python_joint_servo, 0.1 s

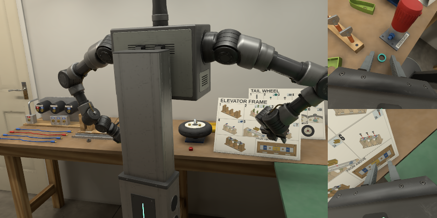R joints 41 67 -119 125 62 -61 -115, 380 -439 916, 66 -24 -71, -34 -94 0, 30. L joints 34 67 -120 106 33 -2 -137, 292 327 828, 50 -56 -66, -75 -66 0, 45. Torso joints 886. Base. Camera -989 -514 1444, 86 43 -27, 43 -90 -5
right.servo_j([0.708, 1.176, -2.072, 2.173, 1.081, -1.071, -2.010])
right.gripper.move(0.030)
left.servo_j([0.585, 1.177, -2.097, 1.853, 0.568, -0.030, -2.392])
left.gripper.move(0.045)
torso.move(0.886)
base.move(0.000, 0.000, 0.000)

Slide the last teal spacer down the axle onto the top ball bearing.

right.servo_j([0.708, 1.176, -2.072, 2.173, 1.080, -1.071, -2.009])
left.servo_j([0.578, 1.146, -2.088, 1.823, 0.570, -0.037, -2.379])
